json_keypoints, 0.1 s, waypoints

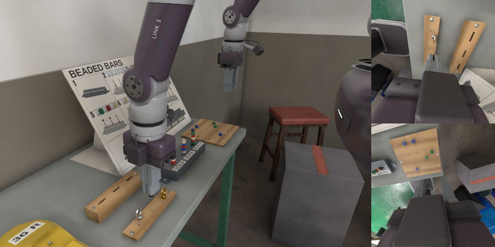R 453 -275 161, 0 0 -100, -1 -100 0, 40. L 464 192 58, 1 0 -100, 100 -8 1, 3. Base. Camera 206 540 389, 42 -82 -40, -89 -46 1
{"right": {"points": [452.8, -274.8, 280.5, 453.2, -244.9, 160.5, 452.8, -304.9, 160.6]}, "left": {"points": [462.6, 192.0, 177.6, 476.0, 191.3, 57.8, 452.7, 193.2, 57.4]}, "base": [0.0, 0.0, 0.000]}

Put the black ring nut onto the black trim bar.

{"right": {"points": [452.8, -275.8, 280.9, 453.3, -245.9, 160.9, 452.9, -305.8, 161.0]}, "left": {"points": [462.5, 187.3, 222.0, 474.1, 187.9, 102.2, 454.1, 187.5, 101.9]}, "base": [-0.1, 0.7, 0.000]}
